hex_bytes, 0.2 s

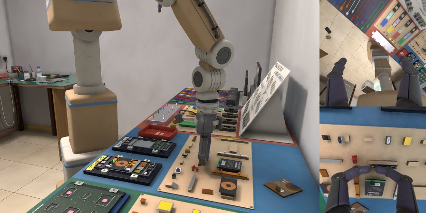R 125 332 646, 0 100 0, 32 0 95, 10, tips 0 -13 130, 0 13 131. L 29 -142 1275, 0 100 0, 42 0 -91, 126, tips 0 75 146, 0 -74 147. Base. Camera 1145, 0 26 97, 100 0 0

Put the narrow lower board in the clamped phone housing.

809802848803813813EC3800800800800800800800800800800800800000800800800800800800800800800
